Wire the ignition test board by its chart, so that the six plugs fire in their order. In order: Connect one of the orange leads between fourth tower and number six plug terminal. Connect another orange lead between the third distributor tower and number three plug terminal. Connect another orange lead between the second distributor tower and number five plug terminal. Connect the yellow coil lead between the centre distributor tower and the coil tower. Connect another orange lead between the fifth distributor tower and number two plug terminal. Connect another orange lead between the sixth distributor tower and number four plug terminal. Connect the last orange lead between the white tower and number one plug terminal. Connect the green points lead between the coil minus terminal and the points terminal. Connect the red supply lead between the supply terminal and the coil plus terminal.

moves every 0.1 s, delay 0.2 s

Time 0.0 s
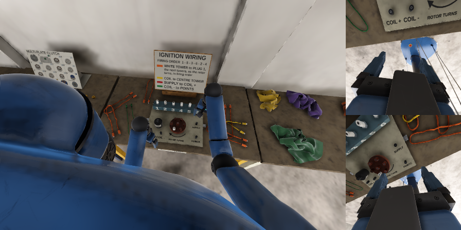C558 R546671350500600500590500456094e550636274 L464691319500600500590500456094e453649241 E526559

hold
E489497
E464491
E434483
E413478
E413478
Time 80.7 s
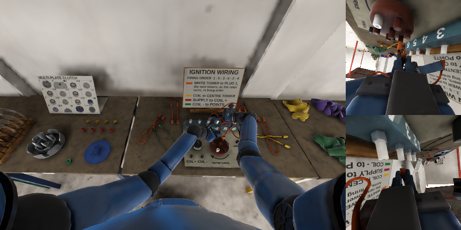C552 R564681387418544536460500408014e579635296 L571683354575559529464501593013e474645277 E500552

hold
hold
hold
R500503499 L500501500501500500500
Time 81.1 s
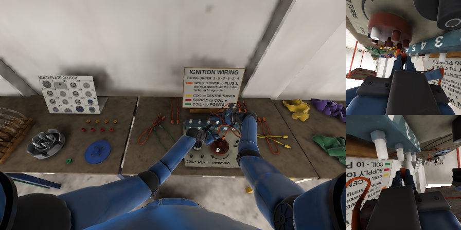C552 R564681387418544536460500408014e579635296 L571687354575559529464501593013e474645276 E500552

R500505499499501500500 L500502501
R500505499 L500503501
R500505499 L500503501
R500504499 L500504500
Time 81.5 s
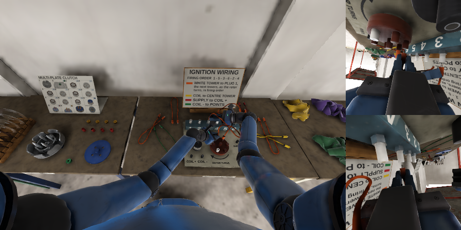C552 R564682386418545536459499409014e579635296 L571687354575559529464500593013e474645277 E500552

R500504500 L500504499
R500506499 L500506499
R500508499 L500508499
R500511499 L500510500
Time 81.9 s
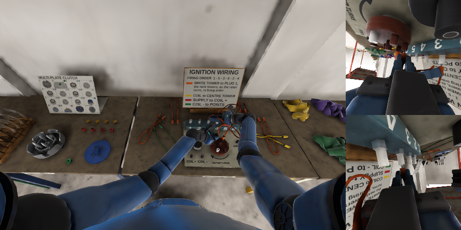C552 R564684387418544536459500409014e579634297 L571689354576558530464500593013e474645277 E500552

R500513499 L500513500
R500515500 L500515500
R500516500 L500517500
R500514499 L500514500
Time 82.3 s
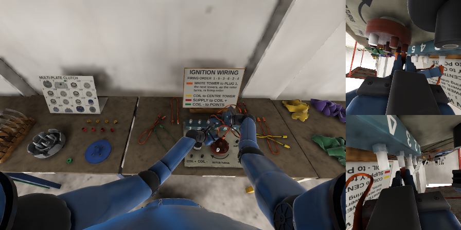C552 R565686388418543537459501409014e581633299 L571691355576557530463499593013e475645279 E500552

hold
hold
R500506499 L500506500
R500500499 L500499500
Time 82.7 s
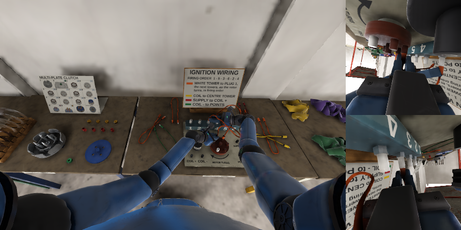C552 R565686388418543537459501409014e581632301 L572691355577556531463499593013e475645279 E500552

R500498499 L500498500
hold
R500498499
hold
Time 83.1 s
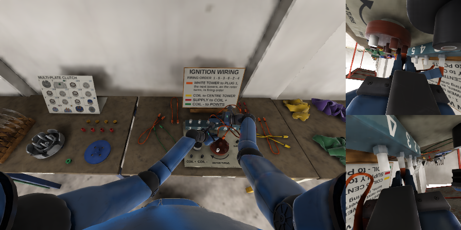C552 R564686386418545536459499409014e579634296 L571691353575559529464500593013e474645276 E500552

R500498499500500500512 L500498500500500500512
R500499499 L500499500
R500501499 L500500500
hold
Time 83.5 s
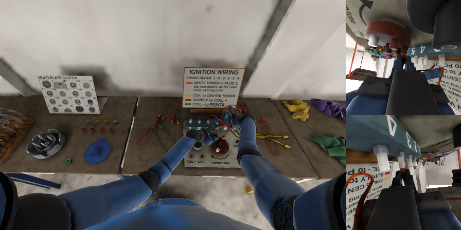C552 R564686386418545536459500409014e579634296 L571691353575559529464500593013e474645277 E500552

hold
hold
hold
hold
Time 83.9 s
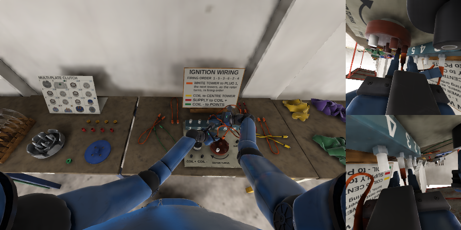C552 R564686386418545536459500409026e579634297 L571691354575559529464500593025e474645277 E500552

hold
hold
R511492495 L488489495
R522485490 L475478489501500500500
R529478486 L466470482503501501500
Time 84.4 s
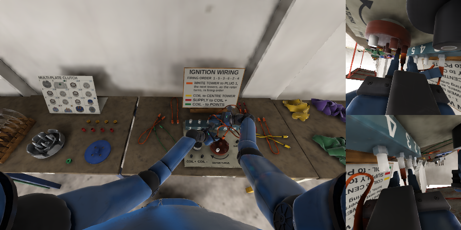C552 R564686386418545536460499409026e579634297 L570690354575559529464500593025e474645277 E500552

R531471485 L462465477505503502500
R527462487 L464463472510505503500
R520455491 L468463467514507505500
R512450496 L471463464516508507500
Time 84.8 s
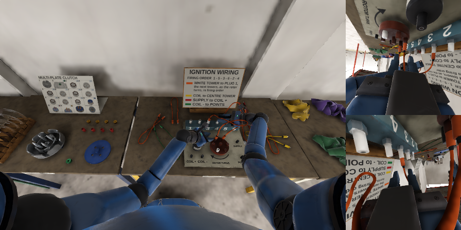C552 R577675380419545537459500409026e583636292 L555676345575559531467493594025e464651267 E500552

R506448499 L472463463518509508500
R503447499500498499500 L468465464520510509500
R501446500501497497500 L462468467521510510500
R501446501504497492500 L453476476522511512500
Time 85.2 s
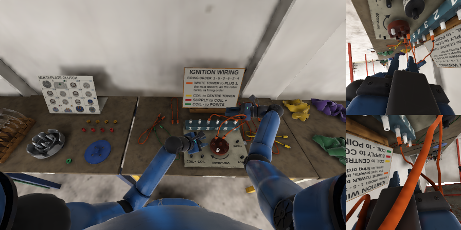C552 R581654378419545537459500409026e585636291 L542660330573558537480466592025e452655252 E500552

R498449502507497488500 L445485487523511513500
R488455504510498486500 L441493496524511514500
R476461507512497485500 L439498501524511516500
R465475510512495484500 L437500503524511518500
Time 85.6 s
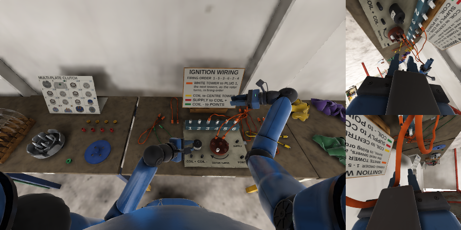C552 R581631379424553538463513408026e586633295 L520651321569556545503435576025e441655238 E500552

R456488512511492482500 L438500505524511518500
R452497512510490480500 L442498515524511519500
R452500512511489479500 L447496527524511521500
R453502513511488478500 L459494542522510522500
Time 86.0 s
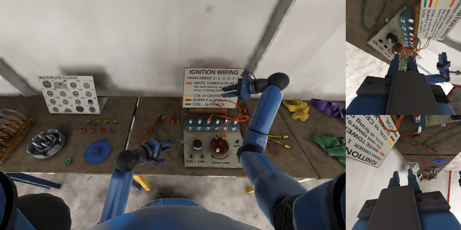C552 R562622384438566542481539410026e576632301 L490650325562555556537417541025e442652221 E500552

R453504513510488477500 L472492554521510522500
R453506513508487477500 L481491560520510523500
R454510512506487478500 L485490561519509523500
R458519510505487479500 L486489560518508522500
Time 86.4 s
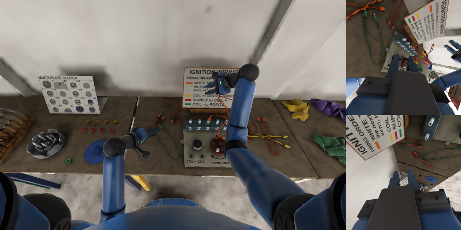C552 R543623389453577543510553416026e564632305 L477647343555554564564424510025e446655233 E500552

R462528508505488480500 L487489559516508522500
R468535507508490482500 L488489559515508522500
R472540508511492484500 L488489560514507521500
R475542508512493487500 L487489560512506520500
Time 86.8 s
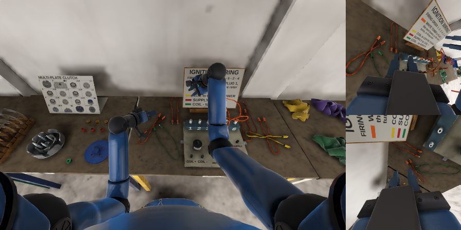C552 R524635394473586543545551427026e547632305 L471642372545554572587454480025e446654263 E500552

R477540508512494489500 L487489559510505518500
R479536507510496492500 L489490554508504515500
R481531505508497494500 L490491548507504513500
R485525504506498496500 L492493538505503510500
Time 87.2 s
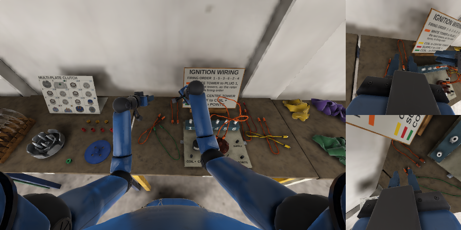C552 R514651397483583554560552439026e542637297 L466638395537553576593480468025e445649279 E500552

R489519503504498498500 L493494528503501507500
R495510501502499499500 L496497515
R499502499501500500500
R500499499 L500499500501500500500
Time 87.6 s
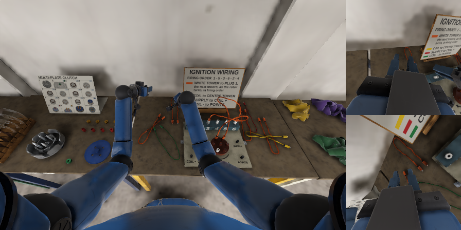C552 R508661399486579559565553445026e539640292 L463636410533553578593494464025e445642293 E500552

hold
L500500499
hold
hold
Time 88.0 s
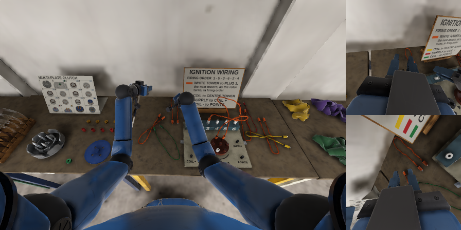C552 R508661399486579560565553445026e539641292 L463636411533553578593495464025e445641294 E500552

B502503500
B508510500
B515519500
B520526500
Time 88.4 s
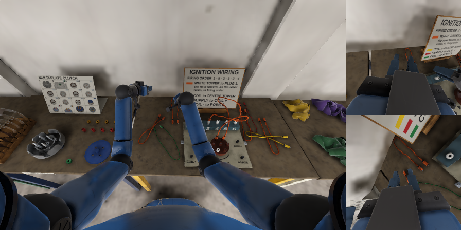C552 R508661399486579560565553445026e539641292 L463635411533553578593495464025e445641294 E500552

B521527500
B517521500
B509511500
hold
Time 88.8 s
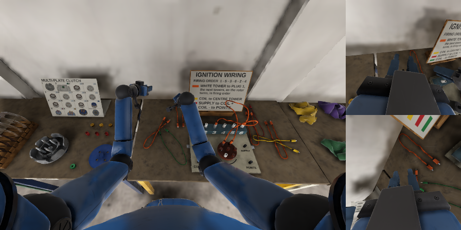C552 R509662399486579560565553445026e541641290 L463636410533553578593494464025e448641292 E500552

hold
hold
hold
hold
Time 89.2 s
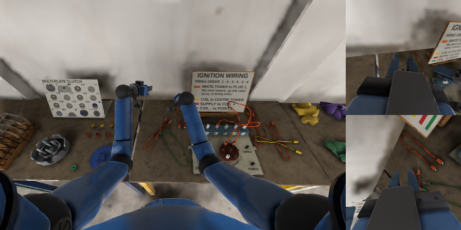C552 R508661400486579560565553445026e537641293 L462635411533552578593495464025e443641295 E500552

hold
hold
hold
hold
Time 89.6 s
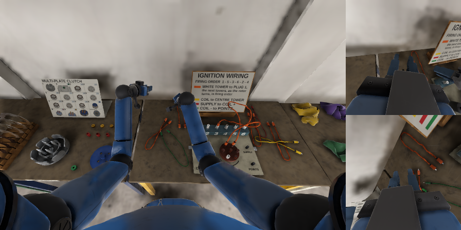C552 R509662399486579560565553445026e540641291 L463636410533553578593494464025e446641293 E500552

hold
R499502500 L499502500
R498508501e500507500 L498508501e500507500
R499514501e500515500 L499515501e500515501
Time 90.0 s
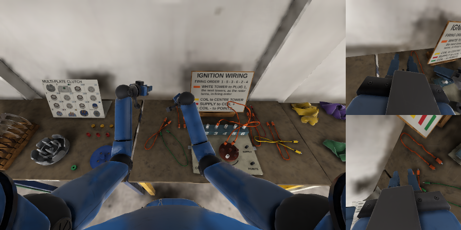C552 R508661399486579560565553445026e538641292 L463635411533553578593495464025e444641294 E500552

R500520500e500520500 L500520500e500520500
R501523500e500521499 L501523500e500521499
R501525499e500521499 L501525499e500522498
R500522499e500521499 L500522499e500521499
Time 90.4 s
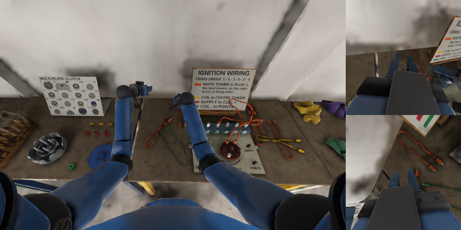C552 R508662399486579560565553445026e539641291 L463637411533553578593495464025e445642293 E500552

R500520500e500520500 L499519500e500520500
R500520500e500520500 L499519500e500520501
R500520500e500520500 L500519500e500520500
R500519499e500520500 L501519500e500520500
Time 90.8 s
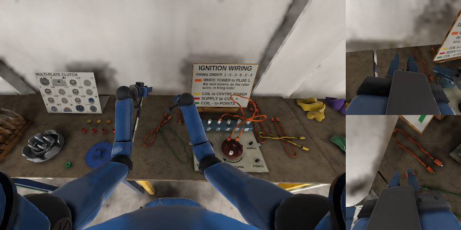C552 R508663399486579560565553445026e539640291 L463637411533553578593495464025e445641293 E500552

R500519499e500520500 L501520500e500520500
R500518500e500520500 L500518500e500520501
R500520500e500520500 L500519500e500520500
R500520500e500520500 L499519500e500520500
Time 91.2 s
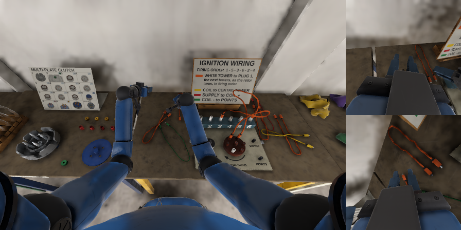C552 R508663399486579560565553445026e539640291 L463638411533553578593495464025e445641293 E500552

R500517500e500520501 L500518499e500520501
R500511500e499518502 L500512499e500517502
R500505499
L500500500
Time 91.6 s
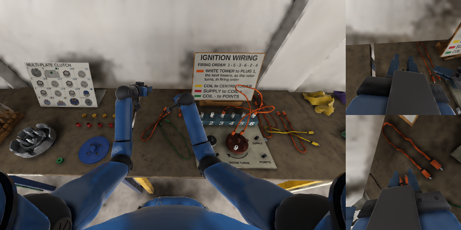C552 R508662399486579560565553445026e539641292 L463636411533553578593495464025e445641293 E500552

hold
hold
R500500500
R499500501 L500501500
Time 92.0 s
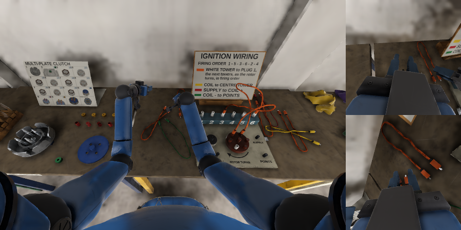C552 R508661399486579560565553445026e539641292 L463636411533553578593495464025e445641294 E500552

R492497503499498495500 L497508502498502502500
R482494505498496489500 L493517504495504505500
R476492507497494483500 L490523506492507508500
R474491508497491478500 L489528507489510510500
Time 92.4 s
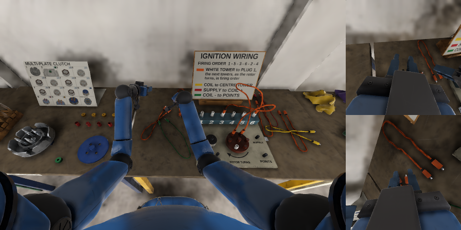C552 R504660400490581558570547447026e535638295 L461639412534557575592497461025e444640295 E500552

R473490509497490475500 L489529506488512510500
R474492508497490475500 L490527505488513509500
R474495508498490478500 L491524505489512507500
R475500508499492483500 L491522505491510505500
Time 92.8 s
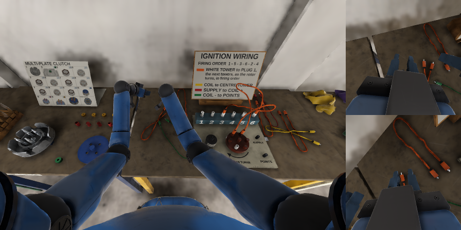C552 R493657404512583554589515457026e522626303 L457652414536573558584502446025e442633304 E500552

R484508505500495490500 L492518504494508503500
R494514501500498497500 L494513503496505502500
R499511500 L498507501
L500502500499501501500
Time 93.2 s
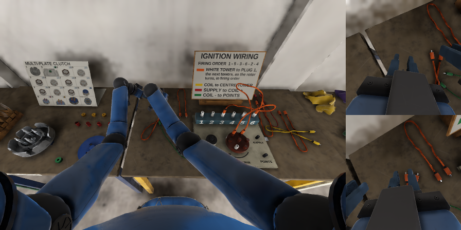C552 R486660407522581555593499464026e515618306 L454660417538580545577500436025e440626311 E500552

hold
R500499499
hold
hold
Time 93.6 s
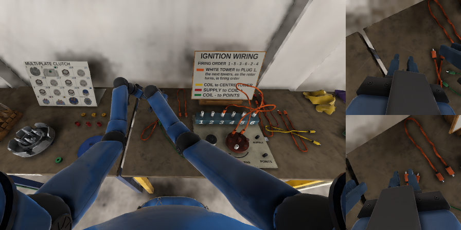C552 R486661407521581555593500464026e515618307 L453661417538581544576500435025e439625312 E500552

hold
R501514496500502500500
R500528492500503500500
R500532493499502500500
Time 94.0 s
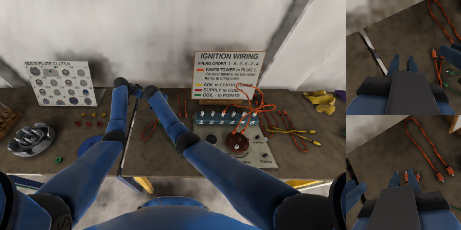C552 R486663406522581555593500463026e515619306 L453661417538581544576500435025e439625312 E500552

R500530496
R500524498500501501500
R500516498
R500507499500500500500
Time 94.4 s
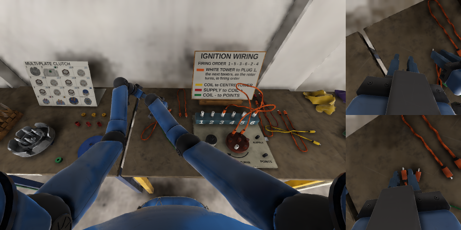C552 R486676404523581553592500461026e515620305 L453661417538581544576500435025e439625312 E500552

hold
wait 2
R500501500500500500475
hold
hold
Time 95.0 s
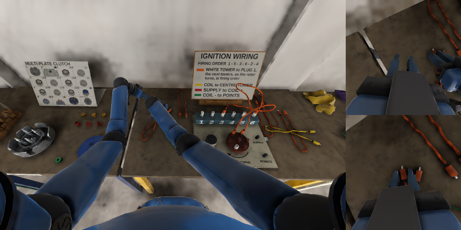C552 R486678404523581554592500461026e515619306 L453661417538581544576500435025e439625312 E500552

hold
hold
hold
hold
hold
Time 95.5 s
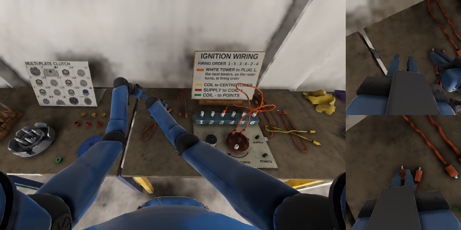C552 R486678404523581554592500461013e515619306 L453661417538581544576500435025e439625312 E500552

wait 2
R504487498500500501500 L510494496
R509474497500501503500 L521488491
R518469493501502507500 L529486488500501500500
R526470489503503510500 L531486486500502500500
R531472487504503513500 L535488485500502500500
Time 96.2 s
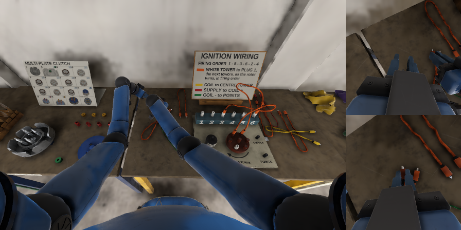C552 R488672403522582554592502460013e517623303 L458658415538581544576500435025e442627310 E500552

R534471486506502516500 L540493483500502500500
R537471485507501516500 L543496482500502500500
R535473486507499514500 L545499481500502500500
R531475488507498511500 L544501482500502500500
